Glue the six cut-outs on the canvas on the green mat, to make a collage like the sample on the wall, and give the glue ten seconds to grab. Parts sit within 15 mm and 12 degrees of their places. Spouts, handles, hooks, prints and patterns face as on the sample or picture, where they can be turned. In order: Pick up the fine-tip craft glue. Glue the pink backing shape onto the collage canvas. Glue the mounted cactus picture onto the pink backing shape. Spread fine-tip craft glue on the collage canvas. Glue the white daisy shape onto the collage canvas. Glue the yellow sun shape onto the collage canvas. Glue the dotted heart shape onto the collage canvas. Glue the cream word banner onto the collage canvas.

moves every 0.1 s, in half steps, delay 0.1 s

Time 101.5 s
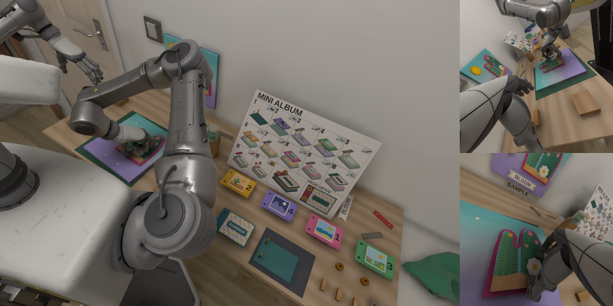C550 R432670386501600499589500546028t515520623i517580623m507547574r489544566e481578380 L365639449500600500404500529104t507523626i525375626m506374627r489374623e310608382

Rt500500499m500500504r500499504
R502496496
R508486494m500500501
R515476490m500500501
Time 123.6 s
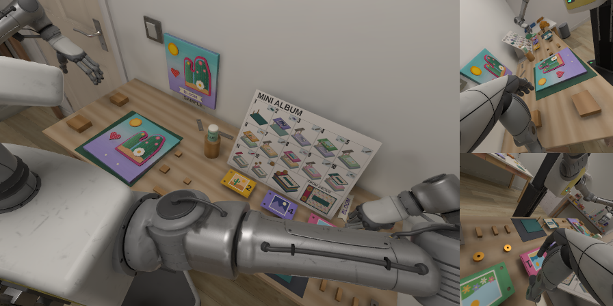C550 R613657312499600500400499500027t515521622i517580624m507547580r489544571e580573267 L366639449500600500404500529104t507523626i525375626m506374627r489374623e310608382

R569526557500550497500
R553528570500546497500
R540530579500546497500
R529530585500542497500
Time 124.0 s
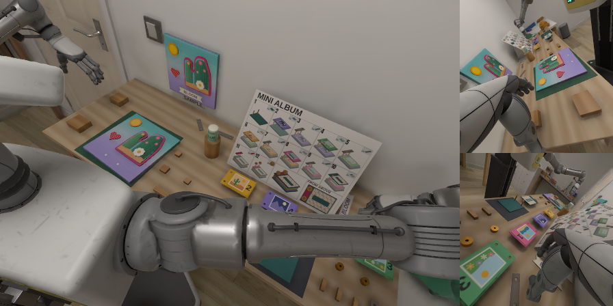C550 R629662322499600500408499538027t515521622i517580624m507547580r489544571e584583281 L366639449500600500404500529104t507523626i525375626m506374627r489374623e310608382

R521526584500538497500
R512522568502528499500
R505514550502520499500
R499508527502510499500
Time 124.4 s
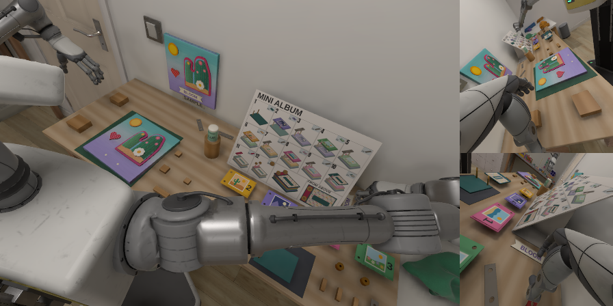C550 R635667338499600499422500562027t515521622i517580624m507547580r489544571e585592290 L366639449500600500404500529104t507523626i525375626m506374627r489374623e310608382

hold
R496500501
hold
R494500502t500502500i500498500
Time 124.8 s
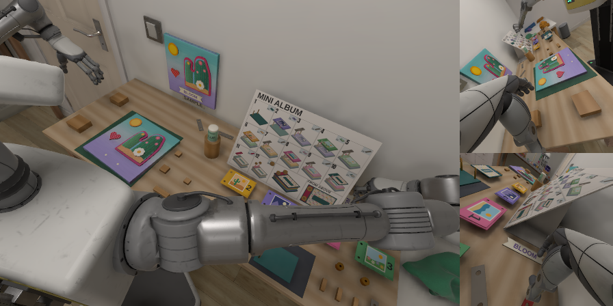C550 R635668341500600500425500566027t515521622i517580624m507547580r489544571e585593291 L366639449500600500404500529104t507523626i525375626m506374627r489374623e310608382

R485502507i500497499
R472506513t500505499i501495498m500500497r500500497
R461512519t500501500i500499500m500500501r500500501
R458518522i500501501r500500501
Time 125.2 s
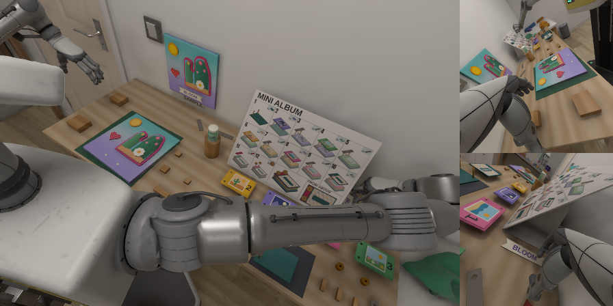C550 R632670344500600500425500566022t515524622i517576622m507547578r489544570e585590289 L366639449500600500404500529104t507523626i525375626m506374627r489374623e310608382

R467522517
R478524511i500501500
R488520505
R494516499
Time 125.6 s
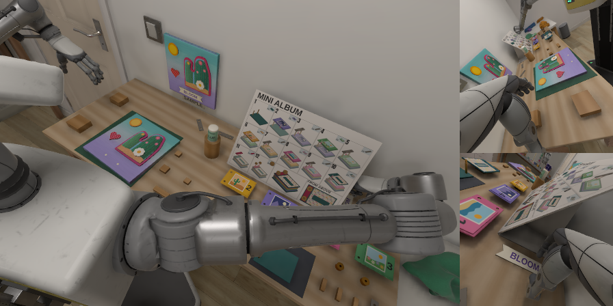C550 R626675347500600500425500566023t515523622i517578623m507547581r489544571e585589289 L366639449500600500404500529104t507523626i525375626m506374627r489374623e310608382

hold
hold
hold
hold
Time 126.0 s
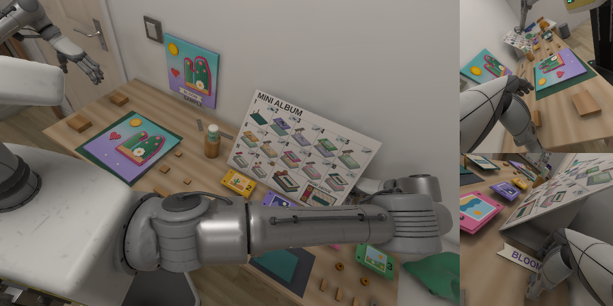C550 R626677347500600500425500566023t515523622i517578623m507547581r489544571e585590289 L366639449500600500404500529104t507523626i525375626m506374627r489374623e310608382

hold
R494496499
hold
hold
hold
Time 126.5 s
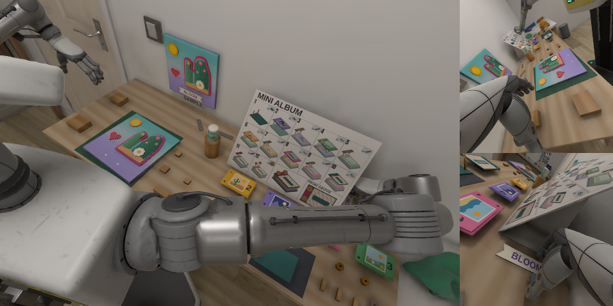C550 R626677347500600500425500566023t515523622i517578623m507547581r489544571e585589289 L366639449500600500404500529104t507523626i525375626m506374627r489374623e310608382

Rt500503500i500498500
Rt501505500i501495500
Rt501505500
Rt501505500i501495500
Rt501505500i500496500
Rt501505500i500496500
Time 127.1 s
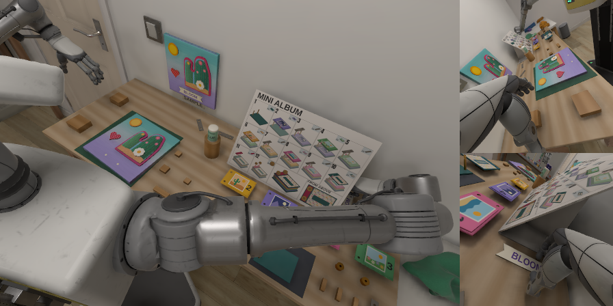C550 R626677347500600500425500566015t516528622i518573623m507547581r489544571e585590289 L366639449500600500404500529104t507523626i525375626m506374627r489374623e310608382

Rt501505500i500496500
Rt501505500i501496500
Rt500502499i500499499m500500499
R497500500t500505498i500496498m500500497r500500498
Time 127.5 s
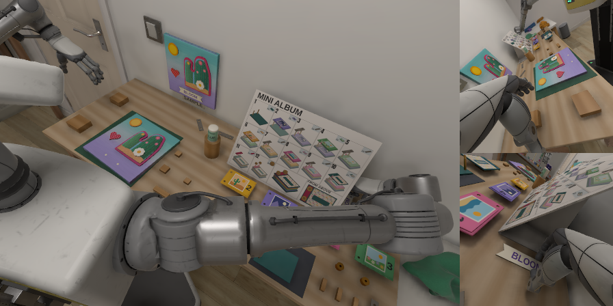C550 R626677347500600500425500566009t517533623i518570624m507547581r489544571e585589289 L366639449500600500404500529104t507523626i525375626m506374627r489374623e310608382

Rt500505498i500495498m500500496r500500497
Rr500500497
R499500498m500500497r500500497
Rm500500497r500500497
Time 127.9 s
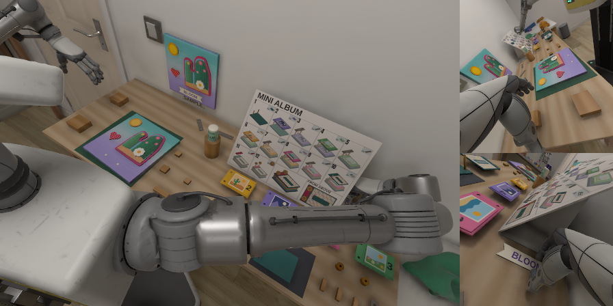C550 R625677347500600500425500566010t517533622i518570624m507547577r489544568e585590289 L366639449500600500404500529104t507523626i525375626m506374627r489374623e310608382

Rm500500497r500500497
Rm500500497r500501497
hold
Rm500500497r500501498
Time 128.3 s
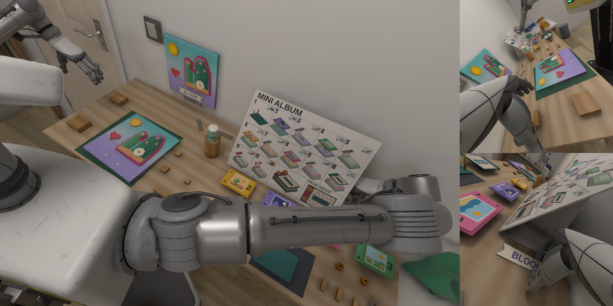C550 R625677347500600500425500566010t517533622i518570624m507547573r489544564e585590289 L365639449500600500404500529104t507523626i525375626m506374627r489374623e310608382

hold
Rm500501498r500501498
hold
R499498498
R499490498
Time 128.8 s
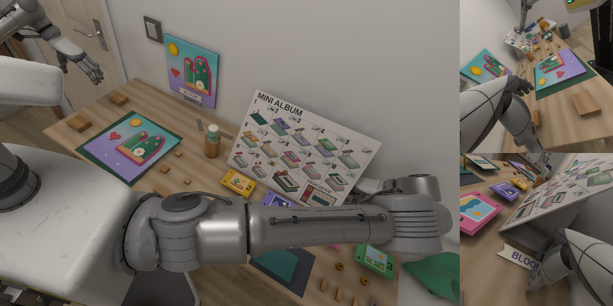C550 R625677347500600500425500566010t517533622i518570624m507548570r489546562e585590289 L366639449500600500404500529104t507523626i525375626m506374627r489374623e310608382

R500482497
R502478493
R508476488
R520472481
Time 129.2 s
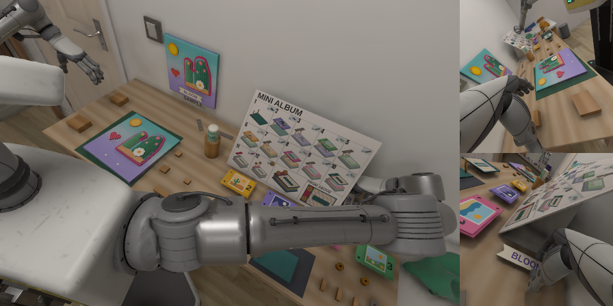C550 R626674346500600500425500566010t517533622i518570624m507548570r489546562e585588288 L366639449500600500404500529104t507523626i525375626m506374627r489374623e310608382

R529468473
R536466468
R534466469
R528472474
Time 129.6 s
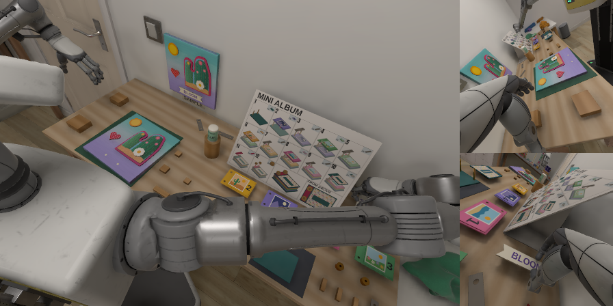C550 R633667341500600500425500566010t517533622i518570624m507548570r489546562e585589288 L366639449500600500404500529104t507523626i525375626m506374627r489374623e310608382

R517480483
R508490491
hold
R496498498
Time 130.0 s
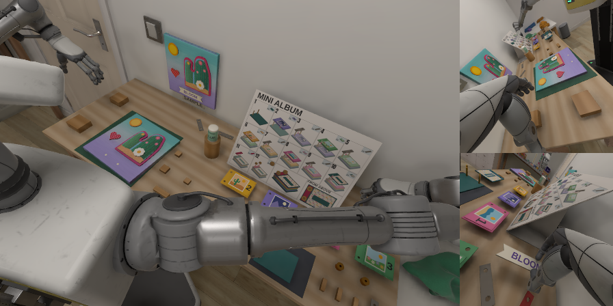C550 R637664338500600500425500566010t517533622i518570624m507548570r489546562e585592289 L366639449500600500404500529104t507523626i525375626m506374627r489374623e310608382

hold
hold
R490492482500492500500
R482488463500482500500
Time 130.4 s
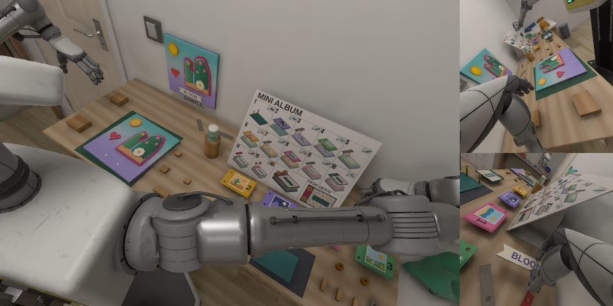C550 R636664338500600500424500565010t517533622i518570624m507548570r489546562e585592289 L366639449500600500404500529104t507523626i525375626m506374627r489374623e310608382

R467480439500468500500
R455474421500456500500
R441472414500448500500
R432472416498442501500
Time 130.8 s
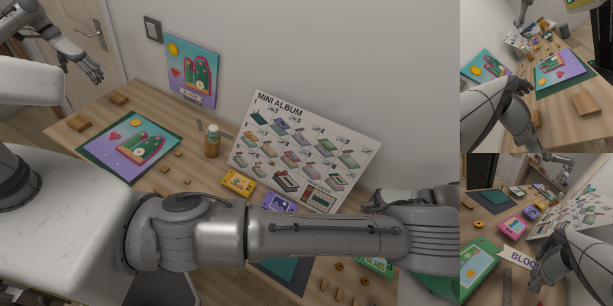C550 R630661324501600500410500543010t517533622i518570624m507548570r489546562e584584281 L366639449500600500404500529104t507523626i525375626m506374627r489374623e310608382

R420472429498438501500
R410474442498434501500
R400478461500434503500
R392482480498436504500t500505499i501494498
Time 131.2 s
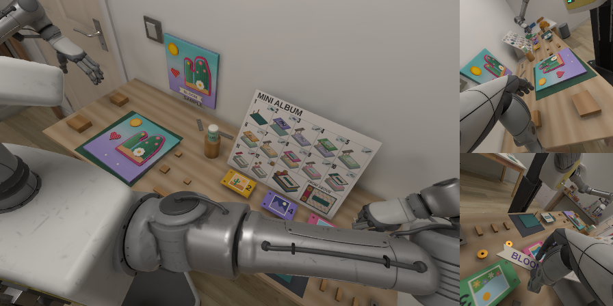C550 R610655309501600501400501493010t517533622i518570624m507548570r489546562e578571263 L366639449500600500404500529104t507523626i525375626m506374627r489374623e310608382

R389486501497440503500
R390490518498442501500
R392492530500446503500
R392494536498448504500
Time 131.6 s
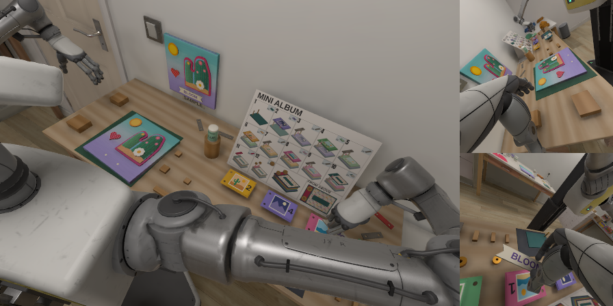C550 R590653311501600500410501456010t517532623i518570624m507548570r489546562e576568258 L366639449500600500404500529104t507523626i525375626m506374627r489374623e310608382

R393494537500450503500
R393494537500448503500
R395496536498450501500
R393496537498450501500
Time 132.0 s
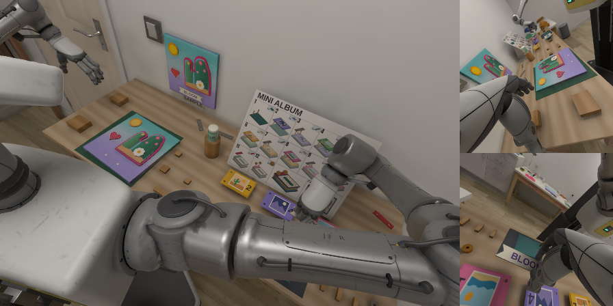C550 R568653319501600500433501426010t517532623i518570624m507548570r489546562e578569263 L366639449500600500404500529104t507523626i525375626m506374627r489374623e310608382

R393496537500450503500e517512582
R396498537500448503500
R396498537500446503500
R395500536498444501500
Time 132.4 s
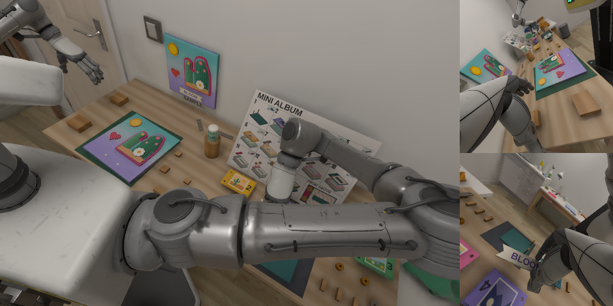C550 R545652327501600500465500406010t517532623i518570624m507548570r489546562e581571279 L365639449500600500404500529104t507523626i525375626m506374627r489374623e310608382

R395500536500442500500e491514645
R395500536501440502500e476514655
R395500536500438503500e461516663
R397500536500438503500e443516662
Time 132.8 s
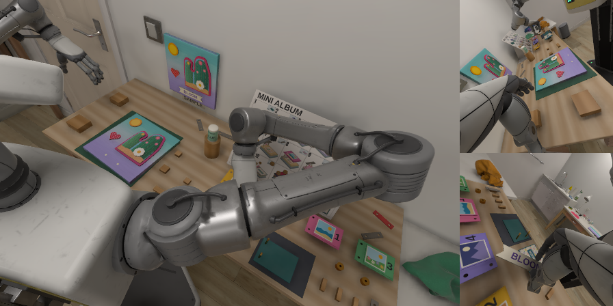C550 R523653335501600500509500400010t517532623i518570624m507548570r489546562e579574308 L365639449500600500404500529104t507523626i525375626m506374627r489374623e310607382

R397502536500438503500e423512661
R396504535501438502500
R396502535501438502500
R396502535500438503500
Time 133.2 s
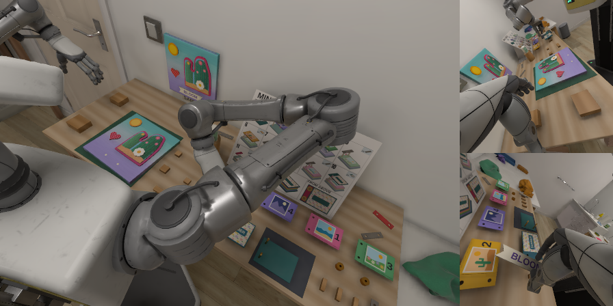C550 R501653343501600500552500415010t517532623i518570624m507548570r489546562e563577343 L365639449500600500404500529104t507523626i525375626m506374627r489374623e310608382

R399504535500440503500e371502610
R399504535501438502500e362476594
R399502535501438502500e357470575
R398502533501438502500e356468558
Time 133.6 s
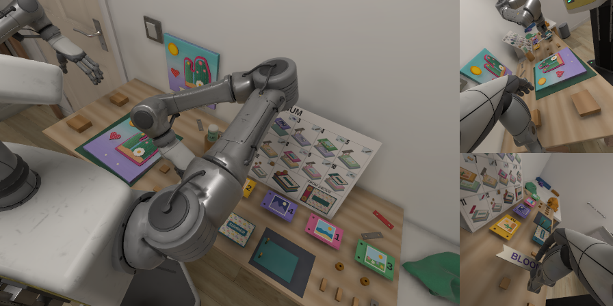C550 R479654351500600500585499447010t517532623i518570624m507548570r489546562e535576368 L365639449500600500404500529104t507523626i525375626m506374627r489374623e310607382

R399502535501438502500e363464542
R399502535501438502500e370470528
R399502535501438502500e372460513
R402502535501438502500e385462502
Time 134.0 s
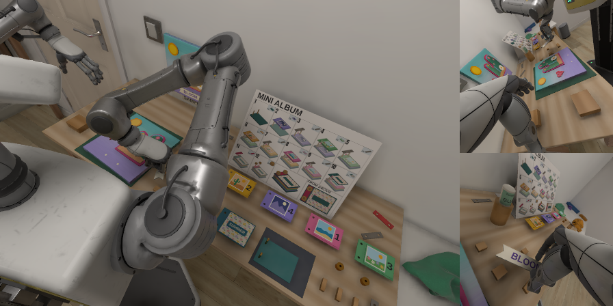C550 R456655359501600499600499490010t517532623i518570624m507548570r489546562e505570377 L365639449500600500404500529104t507523626i525375626m506374627r489374623e310607382

R400502536501438502500e401478500
R400502536501438504500e414492496
R400504536501436504500
R404506535501436504500
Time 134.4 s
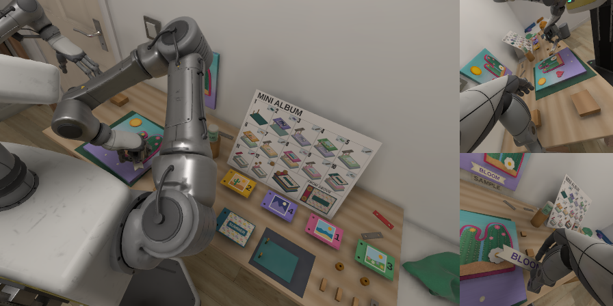C550 R434656367501600499593499536010t517532623i518570624m507548570r489546562e481565377 L365639449500600500404500529104t507523626i525375626m506374627r489374623e310607382

R415508532503436503500
R428512526503440503500t500506498
R443524522503460503500t500506498
R456534519t500506498
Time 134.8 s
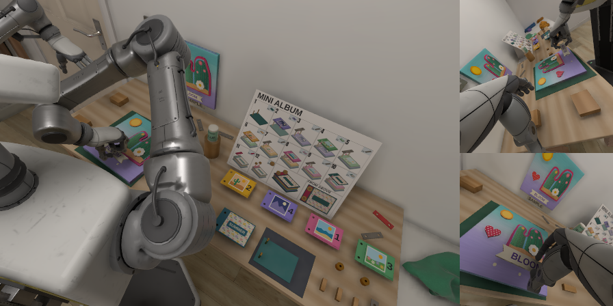C550 R415660373501600499568500574010t517532623i518570624m507548570r489546562e466565375 L365639449500600500404500529104t507523626i525375626m506374627r489374623e310607382

R473538512t500506498e484546508
R491534505t500506499e495544509
R500522500501500502500t500506499
Rt500506498
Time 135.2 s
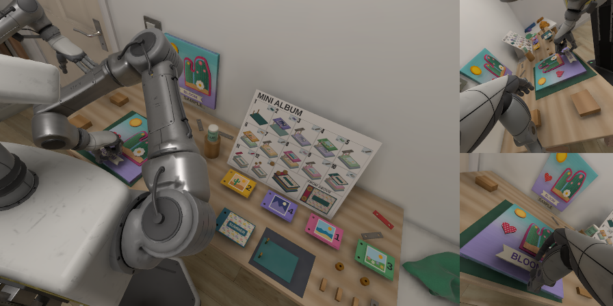C550 R411667375500600500567500574010t517532623i518570624m507548570r489546562e463572376 L365639450500600500404500529104t507523626i525375626m506374627r489374623e310608382

Rt500505498
Rt500505498
Rt500505498
Rt500506498
R504500499t500506499
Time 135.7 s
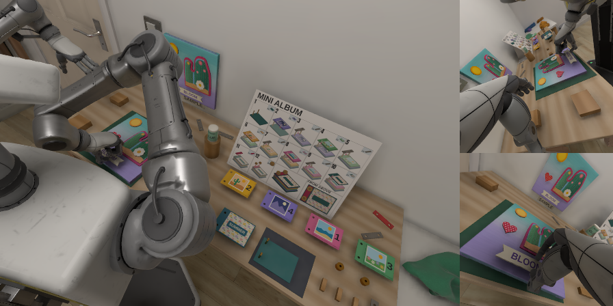C550 R411667375500600500567500575010t517532623i518570624m507548570r489546562e463573376 L365639449500600500404500529104t507523626i525375626m506374627r489374623e310607382

R506500498t500506499
Rt500506498
Rt500505498
Rt500505498
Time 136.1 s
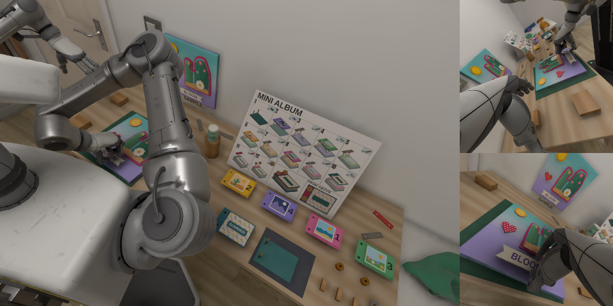C550 R412668375500600500567500575010t517533623i518570624m507548570r489546562e463573376 L365639449500600500404500529104t507523626i525375626m506374627r489374623e310607382

Rt500505498
R503502497t500506498
R503514497t500506498
R503522497t500505499
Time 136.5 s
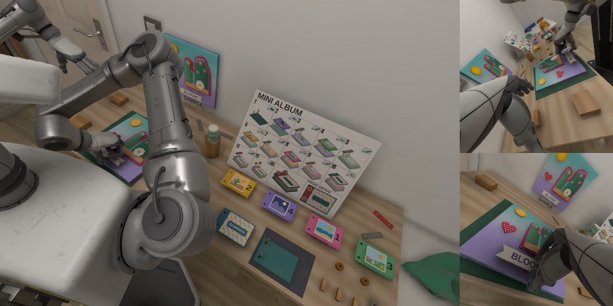C550 R412668375500600500567500575010t517532623i518570624m507548570r489546562e463574376 L365639449500600500404500529104t507523626i525375626m506374627r489374623e310607382

R503520497t500505499
R502514499t500506498
Rt500506498
Rt500506498
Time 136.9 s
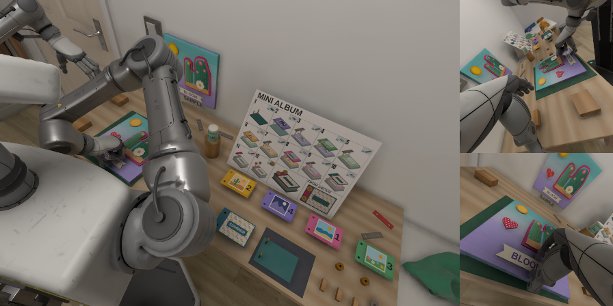C550 R412672375500600500567500575010t517532623i518570624m507548570r489546562e463576377 L365639449500600500404500529104t507523626i525375626m506374627r489374623e310607382

Rt500506498
Rt500506498
Rt500503499i501497499
Rt500501500i500499500
Rt500499500i500501500
hold
Rt500498500i500502500
Rt500498500
Rt499495500i499504500m500500502r500499501
Rt499493500i499507500m500499506r500498505
Rt499493500m500500507r500499506
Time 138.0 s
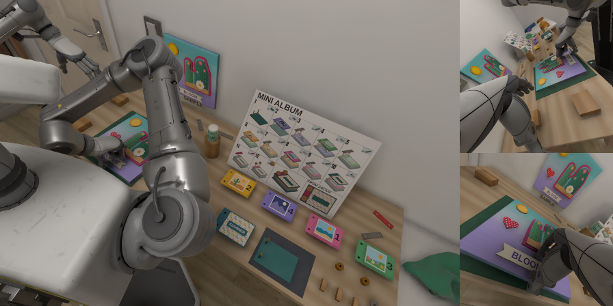C550 R412672375500600500567500575018t516527623i517575624m507547572r489544563e462576377 L365639449500600500404500529104t507523626i525375626m506374627r489374623e310607382

Rm500500506r500499506
Rm500500504r500500505
Rm500500503
R502494496r500500502
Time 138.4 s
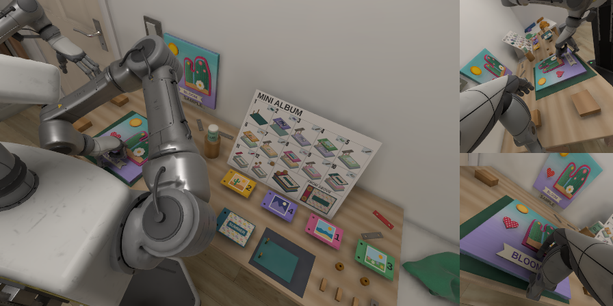C550 R412672375500600500567500575024t515523623i517578624m507547579r489544571e463576377 L365639449500600500404500529104t507523626i525375626m506374627r489374623e310607382

R502480496
R503462495
R509448489
R519440476
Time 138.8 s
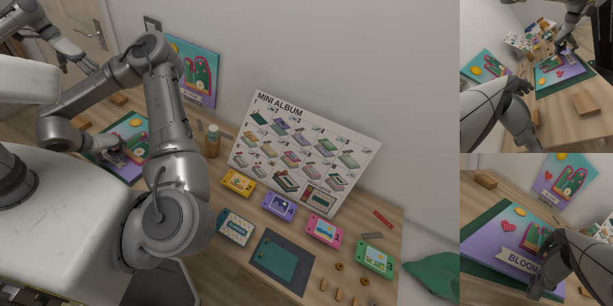C550 R413666374500600500567500575024t515522623i517578624m507547580r489544571e464571376 L365639449500600500404500529104t507523626i525375626m506374627r489374623e310607382

R532438460
R541438450
R548440442
R549444441e529452488
